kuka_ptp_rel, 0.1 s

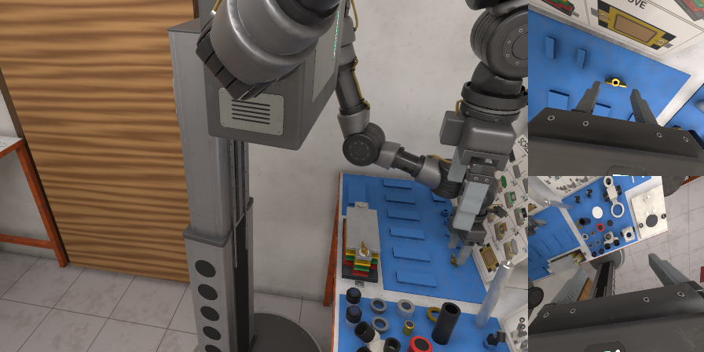R joints 133 34 -123 138 -60 18 -171, 381 -240 480, 0 0 -100, 0 -100 0, 110. L joints 18 -2 -8 68 -10 -87 34, 517 184 44, -1 0 -100, 27 -96 0, 54. Torso joints 929. Base. Camera 267 -738 775, -28 80 -53, 94 34 1

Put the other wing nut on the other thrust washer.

R: PTP_REL {A1 -0.05, A2 -0.02, A3 -0.02, A4 -0.12, A5 -0.01, A6 0.01, A7 -0.09}
L: PTP_REL {A1 0.11, A2 0.00, A3 0.03, A4 -0.19, A5 -0.01, A6 0.06, A7 -0.02}
